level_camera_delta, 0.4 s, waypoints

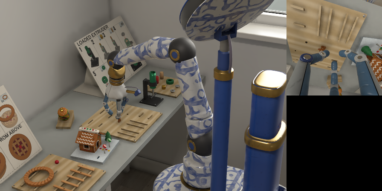R -150 1012 1731, -7 99 7, -69 1 -72, 30, tips 0 -23 147, 20 12 147, -19 11 147. Base. Camera 1085, -2 48 88, 100 4 0

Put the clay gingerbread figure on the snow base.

R504498541509472478501t500500500i500500500m500500500 B500500500
